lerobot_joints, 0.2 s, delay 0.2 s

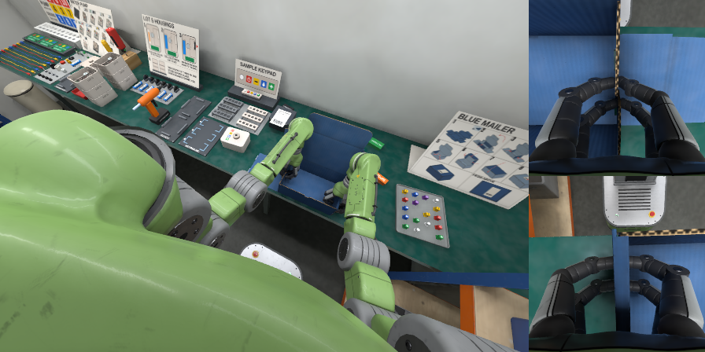R joints -9 1 48 43 123 148 39, 443 -129 8, -36 0 -93, -1 100 0, 4, tips 18 -7 129, 18 13 130, -18 14 128, -18 -7 130. L joints -9 3 52 41 56 -140 -27, 489 124 35, -23 1 -97, 1 100 1, 0, tips 18 5 145, 18 -8 140, -18 -4 142, -18 10 143. Torso joints 735. Base. Camera 87 30 763, 42 22 -88, 46 -89 0
{"right_j1.pos": -8.6, "right_j2.pos": 0.8, "right_j3.pos": 48.2, "right_j4.pos": 42.6, "right_j5.pos": 123.4, "right_j6.pos": 147.6, "right_j7.pos": 39.1, "right_grip.pos": 3, "right_thumb_x.pos": 18.3, "right_thumb_y.pos": -6.7, "right_thumb_z.pos": 128.8, "right_index_x.pos": 18.4, "right_index_y.pos": 13.5, "right_index_z.pos": 130.1, "right_middle_x.pos": -18.4, "right_middle_y.pos": 14.2, "right_middle_z.pos": 128.1, "right_ring_x.pos": -18.4, "right_ring_y.pos": -6.7, "right_ring_z.pos": 129.6, "left_j1.pos": -9.1, "left_j2.pos": 3.0, "left_j3.pos": 51.7, "left_j4.pos": 40.8, "left_j5.pos": 55.8, "left_j6.pos": -140.1, "left_j7.pos": -27.0, "left_grip.pos": 0, "left_thumb_x.pos": 18.3, "left_thumb_y.pos": 5.3, "left_thumb_z.pos": 144.8, "left_index_x.pos": 18.4, "left_index_y.pos": -7.6, "left_index_z.pos": 140.0, "left_middle_x.pos": -18.4, "left_middle_y.pos": -4.4, "left_middle_z.pos": 142.0, "left_ring_x.pos": -18.4, "left_ring_y.pos": 9.9, "left_ring_z.pos": 143.3, "t1.pos": 735.2, "forward.pos": 0.0, "left.pos": 0.0, "turn_left.pos": 0.0}

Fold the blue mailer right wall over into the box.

{"right_j1.pos": -8.4, "right_j2.pos": 7.8, "right_j3.pos": 43.2, "right_j4.pos": 36.0, "right_j5.pos": 123.7, "right_j6.pos": 147.7, "right_j7.pos": 38.8, "right_grip.pos": 0, "right_thumb_x.pos": 18.3, "right_thumb_y.pos": 7.4, "right_thumb_z.pos": 117.7, "right_index_x.pos": 18.4, "right_index_y.pos": -11.7, "right_index_z.pos": 111.6, "right_middle_x.pos": -18.4, "right_middle_y.pos": -7.8, "right_middle_z.pos": 114.1, "right_ring_x.pos": -18.4, "right_ring_y.pos": 17.4, "right_ring_z.pos": 110.0, "left_j1.pos": -9.0, "left_j2.pos": 4.0, "left_j3.pos": 50.7, "left_j4.pos": 40.2, "left_j5.pos": 55.6, "left_j6.pos": -139.6, "left_j7.pos": -27.4, "left_grip.pos": 0, "left_thumb_x.pos": 18.3, "left_thumb_y.pos": -13.2, "left_thumb_z.pos": 134.1, "left_index_x.pos": 18.4, "left_index_y.pos": 10.5, "left_index_z.pos": 130.7, "left_middle_x.pos": -18.4, "left_middle_y.pos": 3.7, "left_middle_z.pos": 138.4, "left_ring_x.pos": -18.4, "left_ring_y.pos": 0.1, "left_ring_z.pos": 139.5, "t1.pos": 734.3, "forward.pos": -0.1, "left.pos": 0.0, "turn_left.pos": 0.0}
